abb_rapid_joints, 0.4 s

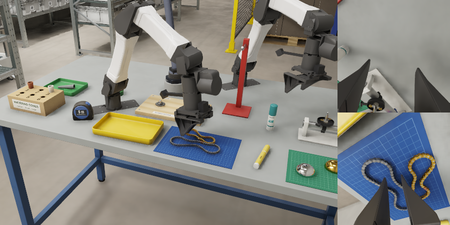R joints 26 22 97 51 91 -2, 388 -149 33, 16 5 -99, -45 89 -3, 24. L joints 0 23 78 78 88 2, 395 295 116, 2 -3 -100, -3 100 -3, 75. Camera 1211 -577 590, -81 36 -47, 41 91 1
T_ROB_R: MoveAbsJ [25.6,22.3,97.1,50.8,91.2,-1.7], vmax, fine, tool0;
T_ROB_R: g_MoveTo 23.9;
T_ROB_L: MoveAbsJ [-0.3,22.7,78.3,77.8,88.2,1.5], vmax, fine, tool0;
T_ROB_L: g_MoveTo 75.0;

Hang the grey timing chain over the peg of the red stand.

T_ROB_R: MoveAbsJ [25.5,24.0,98.9,47.0,91.2,-1.5], vmax, fine, tool0;
